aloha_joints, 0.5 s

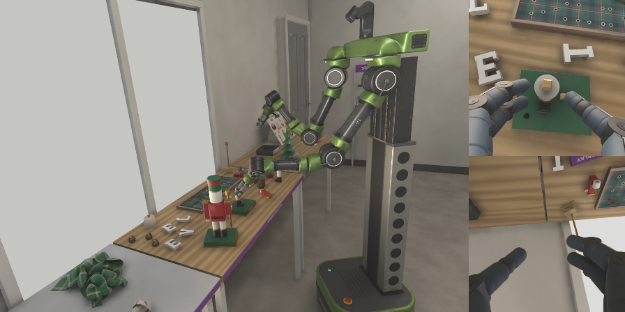R joints 31 17 125 -43 -105 -102, 476 -551 1195, 45 -31 -84, 55 83 -1, 48, tips 0 -33 145, 12 31 146, -12 32 146. L joints -8 26 66 50 -80 50, 701 17 956, 53 -29 -80, -50 -86 -2, 42, tips 0 30 145, 12 -29 147, -12 -29 147. Torso joints 741. Base. Camera 790 1430 1597, -5 -95 -30, -99 8 -9
[-0.143, 0.453, 1.154, 0.872, -1.403, 0.875, 0.33, 0.000, 0.030, 0.145, 0.012, -0.029, 0.147, -0.012, -0.029, 0.147, 0.547, 0.296, 2.184, -0.756, -1.829, -1.774, 0.38, 0.000, -0.033, 0.145, 0.012, 0.031, 0.146, -0.012, 0.032, 0.146, 0.741, 0.000, 0.000, 0.000]

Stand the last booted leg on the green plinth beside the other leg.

[-0.058, 0.107, 1.792, 0.822, -1.527, 1.185, 0.33, 0.000, 0.030, 0.145, 0.012, -0.029, 0.147, -0.012, -0.029, 0.147, 0.175, 0.068, 2.106, -1.070, -1.705, -2.055, 0.38, 0.000, -0.033, 0.145, 0.012, 0.032, 0.147, -0.012, 0.032, 0.147, 0.742, 0.000, 0.000, 0.000]
